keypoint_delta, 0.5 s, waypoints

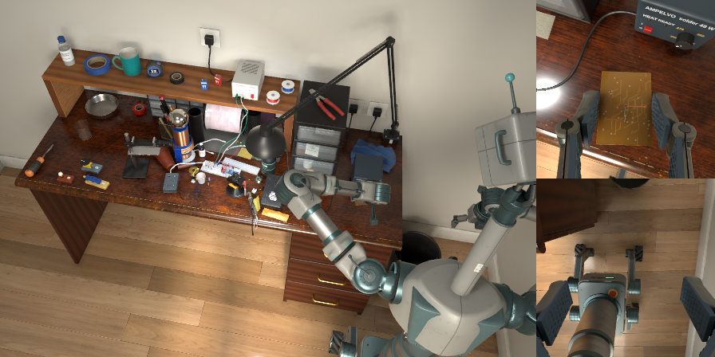R 749 1374 888, 2 98 17, 99 1 -17, 96. L 398 1428 1049, -7 84 54, 99 1 11, 49. Base. Camera 1560, 2 78 62, 100 -3 0

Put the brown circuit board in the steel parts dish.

R493499500502500500502499500 L494501500493499499510500501 B461599480
